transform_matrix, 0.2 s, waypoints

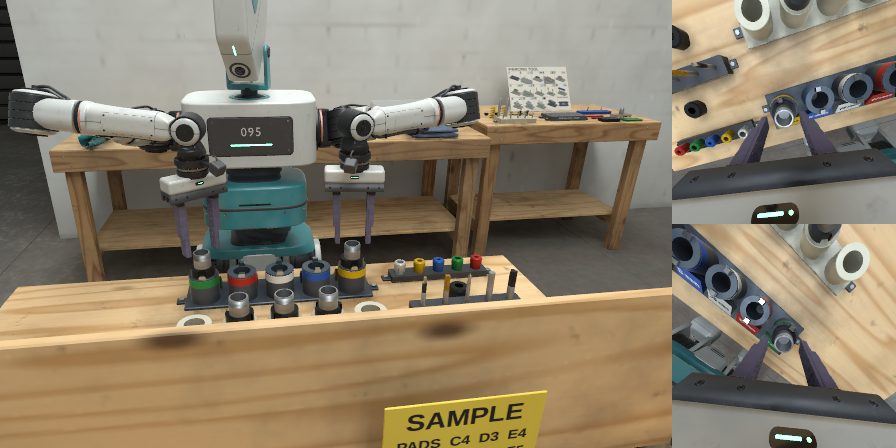R 336 -117 139, 1 0 -100, 56 -83 0, 57. L 329 222 139, 0 0 -100, -13 -99 0, 58. Base. Camera 1347 31 611, -91 14 -39, 14 99 1
right matrix: 0.828 0.561 0.006 0.336 0.561 -0.828 0.002 -0.117 0.006 0.001 -1.000 0.139; gripper: 0.057
left matrix: 0.991 -0.132 0.000 0.329 -0.132 -0.991 0.000 0.222 0.000 0.000 -1.000 0.139; gripper: 0.058
base: 0.000 0.000 0.000

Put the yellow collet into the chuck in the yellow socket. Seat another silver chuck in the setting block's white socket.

right matrix: 0.886 0.463 0.006 0.355 0.463 -0.886 0.002 -0.109 0.006 0.001 -1.000 0.169
left matrix: 1.000 -0.028 0.000 0.325 -0.028 -1.000 0.000 0.242 0.000 0.000 -1.000 0.164
